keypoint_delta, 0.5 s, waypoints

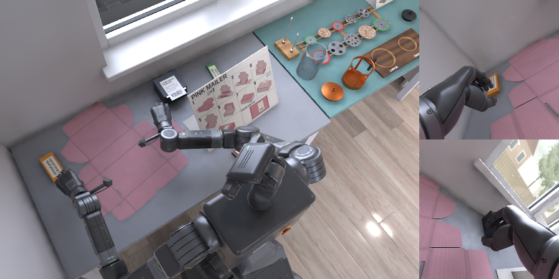R -162 1350 783, -9 86 50, -31 -50 81, 23, tips 15 27 125, 21 65 126, 4 65 125, -12 65 122, -28 68 109. L -465 1339 482, -27 90 33, 63 43 -65, 23, tips 15 -27 125, 21 -65 126, 4 -65 125, -12 -65 122, -28 -68 109. Base. Camera 1428, 4 89 45, 100 -5 0

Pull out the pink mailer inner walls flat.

R498511505497499503500503495t500502500i500499500m500499500r500500500l500500500 L493523507496497503502501497t500498500i500501499m500502499r500500500l500501500
